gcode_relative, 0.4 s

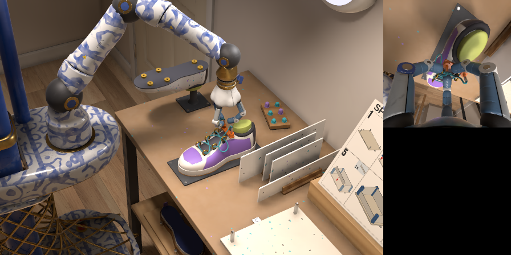R 507 -214 128, 1 0 -100, 6 -100 0, 18, tips 0 -17 133, 15 9 132, -15 8 132. Base. Camera -218 -1453 1313, 34 69 -65, 90 -43 2

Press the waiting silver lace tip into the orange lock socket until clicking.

G91 G1 X-0.7 Y0.2 Z27.7 A0.0 B0.0 C0.0 S16.5
M100 (thumb) 0.0 1.1 -0.5
